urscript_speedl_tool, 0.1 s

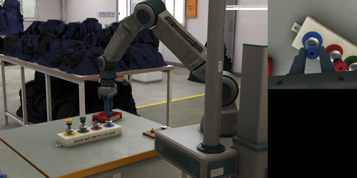R -114 450 1637, 0 100 0, -29 0 -96, 25. Base. Camera 1373, 0 21 98, 100 0 0

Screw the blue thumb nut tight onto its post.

speedl(in_tool([0.000, 0.000, 0.000, 0.01, -0.02, 0.02]), a=5)
rq_move(168)
set_base([0.000, 0.000, 0.00])
